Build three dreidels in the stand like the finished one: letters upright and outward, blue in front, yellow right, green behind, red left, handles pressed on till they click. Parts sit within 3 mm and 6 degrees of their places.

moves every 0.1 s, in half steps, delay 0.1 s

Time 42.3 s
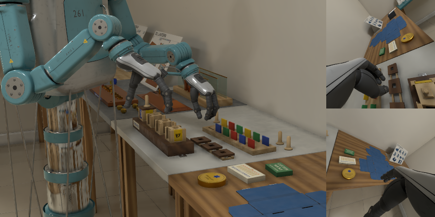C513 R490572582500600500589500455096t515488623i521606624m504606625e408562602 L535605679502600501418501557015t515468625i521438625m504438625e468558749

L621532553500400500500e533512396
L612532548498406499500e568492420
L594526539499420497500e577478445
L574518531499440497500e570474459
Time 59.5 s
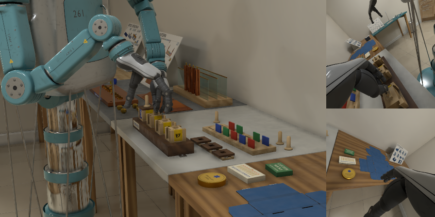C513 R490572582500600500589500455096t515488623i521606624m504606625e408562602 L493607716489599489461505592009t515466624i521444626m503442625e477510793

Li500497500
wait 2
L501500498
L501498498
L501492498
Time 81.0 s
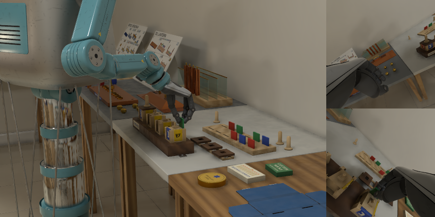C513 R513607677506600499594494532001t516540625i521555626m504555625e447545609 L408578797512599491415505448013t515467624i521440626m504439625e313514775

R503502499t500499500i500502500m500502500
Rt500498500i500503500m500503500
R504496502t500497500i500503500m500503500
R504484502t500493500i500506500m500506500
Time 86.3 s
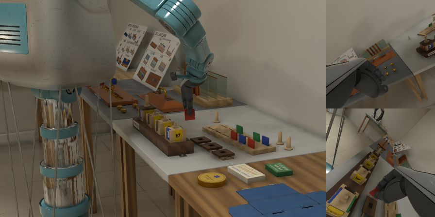C513 R517602687501600504478496597000t515540624i521555626m504556625e511516604 L408578797512599491415506448013t515467624i521440626m504439625e313514775

R458506472501486503500
R483506489
R493504496499498502500
R498500499
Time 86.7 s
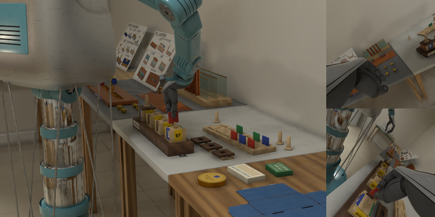C513 R506602680499600505467495594000t515540624i521555626m504556625e511510601 L408578797512599491415505448013t515467624i521440626m504439625e313514775

hold
hold
R500502500499500502500
R501504498500500504500
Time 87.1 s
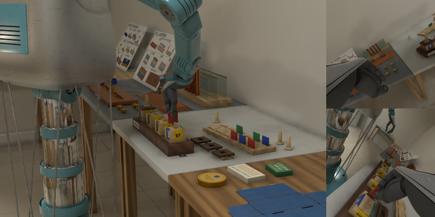C513 R506602680499600505466495594000t515540624i521555626m504556625e511510602 L408578797512599491415505448013t515467624i521440626m504439625e313514775

R502508496502500505500
R501508498
R500508500
R500510500t502511497
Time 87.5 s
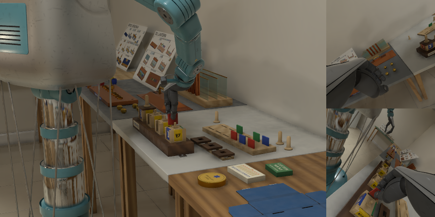C513 R506604680496600505467494594000t515540624i521555626m504556625e510512601 L408578797512599491415505448013t515467624i521440626m504439625e313514775

R500512500
R500512500
R500508500
R500506500
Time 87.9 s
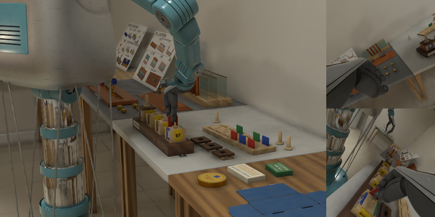C513 R506606680496600505467494594000t515540625i521555626m504556625e509514601 L408578797512599491415505448013t515467624i521440626m504439625e313514775

R500502500
hold
hold
R500500500500502500500t502509497i500493498m500497499
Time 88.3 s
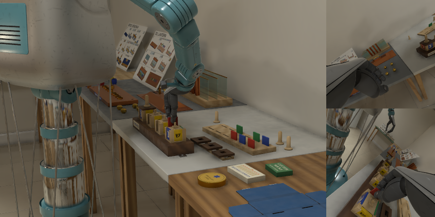C513 R506607680496600505467494594000t515540625i521555626m504556625e509515601 L408578797512599491415505448013t515467624i521440626m504439625e313514775

Rt501503499i500497499m500499500
R500500500500502500500t500499500i500501500m500501500
Rt500499500
R499502502t500499500i500502500m500502500
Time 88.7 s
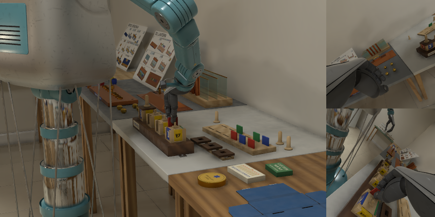C513 R506607680496600505468494594003t515538625i521556626m504557625e509515601 L408578797512599491415505448013t515467624i521440626m504439625e313514775

R498498504t500498500i500502500m500503500
R500486504t500494500i500505500m500505500
R503472504498502499500t500493500i500505500m500505500
R515468501498512499500t500495500m500503500
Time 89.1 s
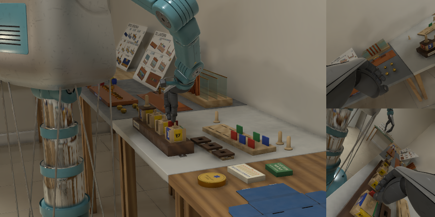C513 R506605680496600505468494595010t515535625i521559626m504560625e509514601 L408578797512599491415505448013t515467624i521440626m504439625e313514775

R532472503500524500500
R554492500500542500500
R578514497498558499500
R601528496496574498500
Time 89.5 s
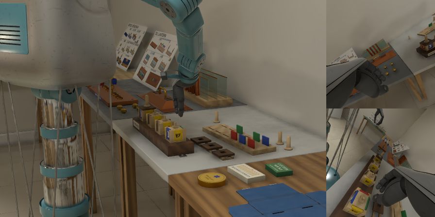C513 R514601681497600505490495599016t515531625i521562626m504562625e512508601 L408578797512599491415505448013t515467624i521440626m504439625e313514775

R615534494496584498500
R623536493496590498500
R624536494494590499500
R617536495496588500500
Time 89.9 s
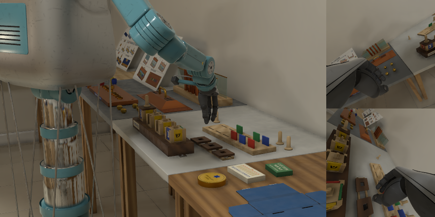C513 R538608679500600503548497588016t515531625i521562626m504562625e494528600 L408578797512599491415506448013t515467624i521440626m504439625e313514775

R608532495496582500500
R587526497496566500500
R565522500496548498500
R538520499498530499500
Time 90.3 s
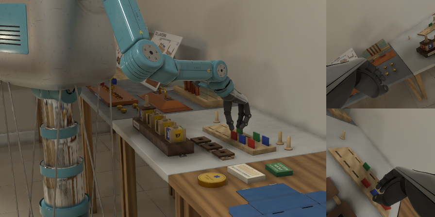C513 R559614678500600500586500551016t515531625i521562626m504562625e486549617 L408578797512599491415505448013t515467624i521440626m504439625e313514775

R518518500498514499500
R506512501
hold
R499500502500500500500
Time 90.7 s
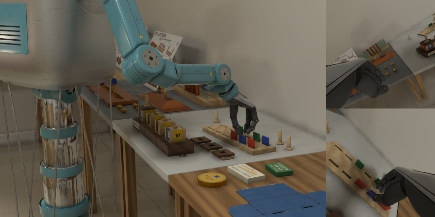C513 R563617678500600500591500542016t515531625i521562626m504562625e485553624 L408578797512599491415505448013t515467624i521440626m504439625e313514775

R499500502
hold
R500508500t501508500i500493500m500495500
R500520500500502500500
R500526500t500508499i500493499m500495500
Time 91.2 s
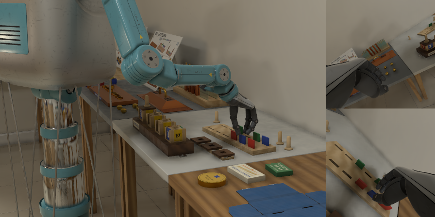C513 R563618678500600500591500542011t515534625i521560626m504560626e485553624 L408578797512599491415505448013t515467624i521440626m504439625e313514775

R501524503t500507499i500492499m500495500
R499516502t500502500i500498500m500495500
R498510499m500495500
Rt501505498i500496498m500499499
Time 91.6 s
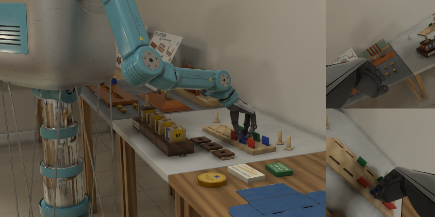C513 R563622678500600500591500541002t515538625i521555626m504555626e485554626 L408578797512599491415505448013t515467624i521440626m504439625e313514775

Rt501510497i500494498
Rt501514495i500492497m500498498
Ri499492497
R500492500i499491497m500496498
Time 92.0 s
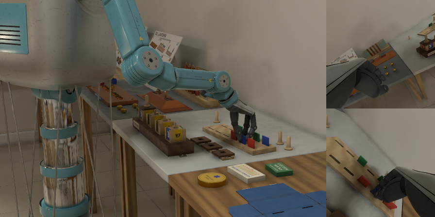C513 R563623678500600500591500541001t515539625i522554626m504556626e485555626 L408578797512599491415505448013t515467624i521440626m504439625e313514775

R500482500
R495464502501492498500
R485442503501478498500
R470418507500458500500
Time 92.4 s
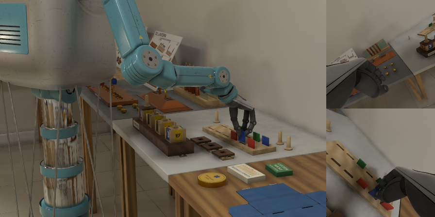C513 R562618678501600500589499545000t515539625i521554626m504556625e485554624 L408578797512599491415505448013t515467624i521440626m504439625e313514775

R451404513500436500500
R433406517502414501500e558394408
R419422522502400501500e574378426
R416446524502392501500e581382456
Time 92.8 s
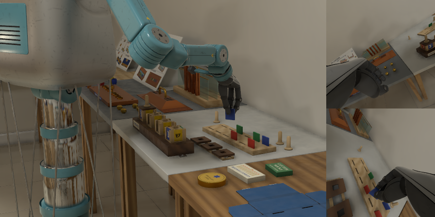C513 R551599681501600500556499583000t515539625i521554626m504556625e492538607 L408578797512599491415506448013t515467624i521440626m504439625e313514775

R414472523501390503500e573412488
R417488523503390504500e562454516
R417498523503390504500e549488532
R417500525504390502500
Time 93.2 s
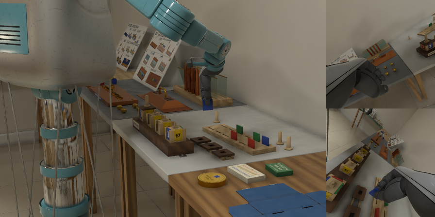C513 R533593686500600501481499598000t515539625i521554626m504556625e507520603 L408579797512599491415505448013t515467624i521440626m504439625e313514775

R417502523503390504500
R417502523501390503500
R417502523501392503500
R418502523501392503500
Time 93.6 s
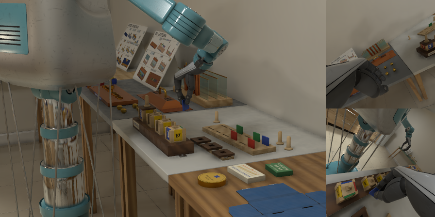C513 R515594691498600502417497556000t515539625i521554626m504556625e515525614 L408578797512599491415505448013t515467624i521440626m504439625e313514775

R418504523501394503500
R428512522499406502500
R442528517499424502500
R460536513499446502500
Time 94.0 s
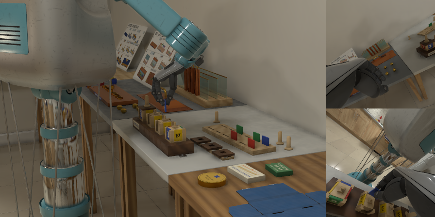C513 R499596695496600500401496488000t515539625i521554626m504556625e517536631 L408578797512599491415505448013t515467624i521440626m504439625e313514775

R476534508499468502500
R489524503500486500500
R497512501500496500500
hold
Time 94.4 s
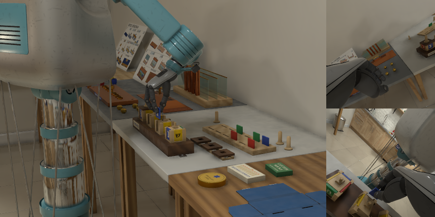C513 R494602696496600498406495467000t515539625i521554626m504556625e515542640 L408578797512599491415505448013t515467624i521440626m504439625e313514775

R500500500
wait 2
R501504503496504498500
R501508503494506499500
R501508503494504499500
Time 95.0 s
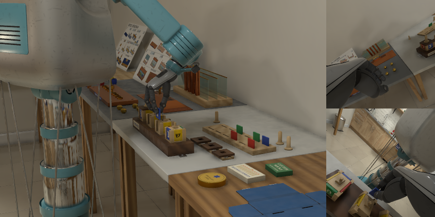C513 R494603696496600497405495468000t515539625i521554626m504556625e515542641 L408578797512599491415505448013t515467624i521440626m504439625e313514775

R502508501
R500510500
R500512500
R500512500
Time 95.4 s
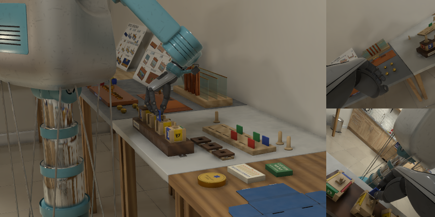C513 R494605696496600495405495470000t515539625i521554626m504556625e514543642 L408578797512599491415505448013t515467624i521440626m504439625e313514775

R500510500
hold
hold
hold
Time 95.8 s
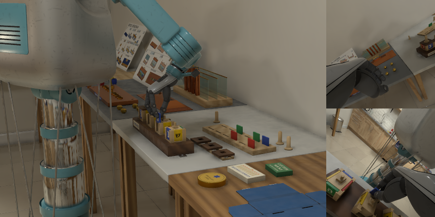C513 R494607696496600495405495470000t515539625i521554626m504556625e514544642 L408578797512599491415505448013t515467624i521440626m504439625e313514775

R500500500500502500500t501506498i499495498m500498499
Rt500501500i500499500m500499500
Rt500499500i500501500m500501500
R498502499t500499500i500502500m500502500
Rt500498500i500502500m500503500
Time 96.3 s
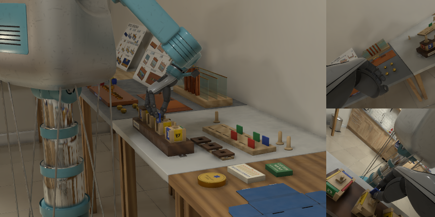C513 R494607696496600495404495471003t515538625i521555626m504556626e514544642 L408578797512599491415505448013t515467624i521440626m504439625e313514775

R498498499t500498500i500503500m500503500
R498482499500502500500t500494500i500507500m500506500
R498466499500504500500i500506499m500504499
R509464500500516500500i500504499
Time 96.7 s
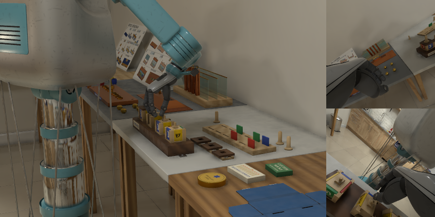C513 R494604696496600495404495472011t515534625i521560626m504561625e514543642 L408578797512599491415505448013t515467624i521440626m504439625e313514775

R523472503500532500500
R542490506502554501500t501500499
R561506509503574499500
R576518510501592498500
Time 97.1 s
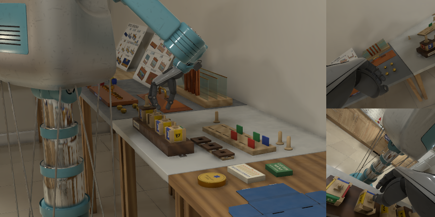C513 R500600697495600497400495501016t515532625i521562625m504563625e515540636 L408578797512599491415505448013t515467624i521440626m504439625e313514775

R586520512501602498500m500500501
R589522514501606498500e476494450
R589522514500608496500e471500456
R588522513500608496500e470504462
